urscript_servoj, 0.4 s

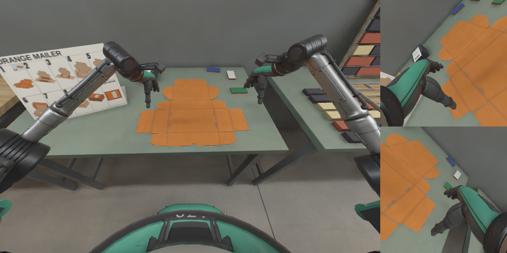R joints 47 47 -28 101 51 -84 19, 553 -267 1002, -8 0 -100, 98 16 -8, 96, tips 15 -12 123, 21 106 124, 4 106 125, -13 107 122, -28 104 102. L joints 56 40 -46 103 44 -85 36, 551 163 983, -7 2 -100, -99 12 7, 96, tips 15 12 123, 21 -106 124, 4 -106 125, -13 -107 122, -28 -104 102. Torso joints 292. Base. Head 0 48. Camera 111 0 1340, 61 0 -79, 0 -100 0
servoj([0.8141, 0.8257, -0.4885, 1.7599, 0.8905, -1.4706, 0.3360]) # right
rq_move(0) # right
set_thumb([0.015, -0.012, 0.123]) # right
set_index([0.021, 0.106, 0.124]) # right
set_middle([0.004, 0.106, 0.125]) # right
set_ring([-0.013, 0.107, 0.122]) # right
set_little([-0.028, 0.104, 0.102]) # right
servoj([0.9704, 0.7046, -0.7986, 1.7973, 0.7628, -1.4800, 0.6330]) # left
rq_move(0) # left
set_thumb([0.015, 0.012, 0.123]) # left
set_index([0.021, -0.106, 0.124]) # left
set_middle([0.004, -0.106, 0.125]) # left
set_ring([-0.013, -0.107, 0.122]) # left
set_little([-0.028, -0.104, 0.102]) # left
set_torso([0.292])
set_base([0.000, 0.000, 0.0000])
set_head([-0.0007, 0.8366])

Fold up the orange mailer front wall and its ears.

servoj([0.7903, 0.7098, -0.5818, 1.6327, 0.7871, -1.3402, 0.3051]) # right
servoj([0.8830, 0.7760, -0.7789, 1.6868, 0.7986, -1.3119, 0.4852]) # left
set_base([0.000, 0.000, -0.0001])
